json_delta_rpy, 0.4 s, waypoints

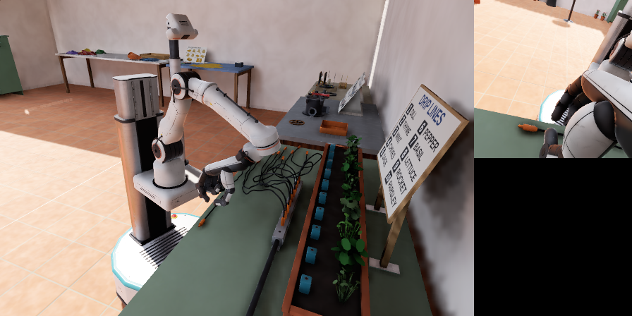R 511 -138 861, 6 -34 -94, -99 -17 0, 5, tips 25 48 155, 26 86 156, 9 62 106, -14 57 94, -31 55 84. Base. Camera 1108 -687 1420, -60 68 -43, 74 67 3

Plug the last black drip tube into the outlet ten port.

{"arm": {"position": {"x": -15.5, "y": -8.9, "z": -24.1}, "rotation": {"roll": -11.3, "pitch": 1.8, "yaw": 11.7}, "thumb": {"thumb_x": 0.0, "thumb_y": 0.1, "thumb_z": 0.0}, "index": {"index_x": -0.8, "index_y": -0.2, "index_z": -0.4}, "middle": {"middle_x": 0.1, "middle_y": -0.5, "middle_z": -0.6}, "ring": {"ring_x": -0.1, "ring_y": 0.0, "ring_z": 0.0}, "little": {"little_x": 0.3, "little_y": 0.0, "little_z": 0.0}}, "base": {"forward": -0.1, "left": -0.1, "turn_left": 0.0}}
